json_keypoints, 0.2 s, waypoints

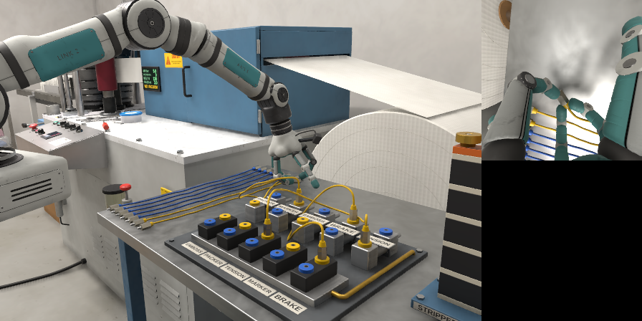R 746 -307 826, 14 -22 -97, -53 81 -26, 21, tips 0 -18 132, 112 -36 129, 12 15 133, -11 15 133, -113 -37 129. Base. Camera -289 -756 1189, 82 50 -26, 51 -86 -3
{"arm": {"points": [728.7, -280.8, 942.1, 757.1, -323.6, 831.7, 735.1, -290.2, 820.8], "thumb": [0.0, -18.4, 132.0], "index": [112.3, -36.3, 129.0], "middle": [11.6, 15.1, 132.5], "ring": [-11.2, 14.8, 132.7], "little": [-112.9, -36.5, 129.2]}, "base": [0.0, 0.0, 0.000]}

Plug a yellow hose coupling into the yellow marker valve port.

{"arm": {"points": [728.6, -282.0, 966.1, 753.2, -317.5, 853.4, 739.2, -296.5, 846.8], "thumb": [0.0, -13.0, 129.0], "index": [104.3, -33.9, 136.1], "middle": [7.6, 10.8, 129.5], "ring": [-8.3, 11.5, 130.2], "little": [-102.6, -33.3, 137.8]}, "base": [0.2, -0.7, 0.000]}
